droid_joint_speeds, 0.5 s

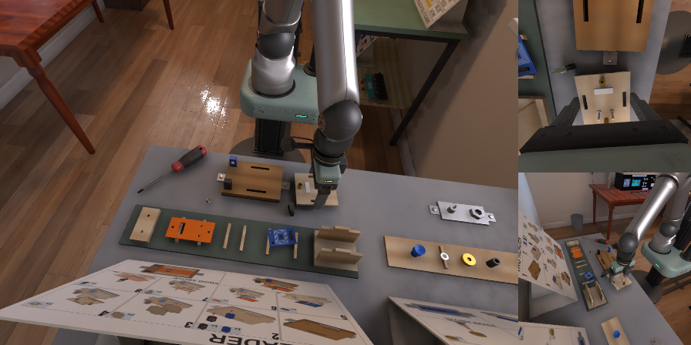R joints -18 24 3 114 -2 42 104, 474 156 784, 0 0 -100, -99 -12 0, 91. Torso joints 368. Camera 874 52 1359, -59 -6 -80, -14 99 3

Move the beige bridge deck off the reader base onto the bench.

[0.00, 0.04, -0.01, 0.01, 0.00, -0.06, 0.00, 0.26, 0.000]
